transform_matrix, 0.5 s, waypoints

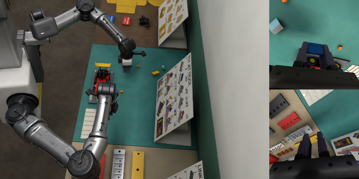R 400 -210 1027, 0 0 -100, 54 84 0, 18. L 553 197 888, 1 0 -100, -8 -100 0, 32. Base. Camera 334 -1005 2194, 14 62 -78, 99 -16 5
right matrix: -0.843 0.538 0.000 0.400 0.538 0.843 0.001 -0.210 0.001 0.000 -1.000 1.027; gripper: 0.018
left matrix: 0.997 -0.079 0.008 0.553 -0.079 -0.997 -0.002 0.197 0.008 0.002 -1.000 0.888; gripper: 0.032
base: 0.000 0.000 0.000

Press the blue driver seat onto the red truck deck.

right matrix: -0.843 0.538 0.000 0.399 0.538 0.843 0.000 -0.210 0.000 0.000 -1.000 1.028
left matrix: 0.805 0.593 0.001 0.474 0.593 -0.805 0.001 0.161 0.002 -0.001 -1.000 0.929; gripper: 0.020
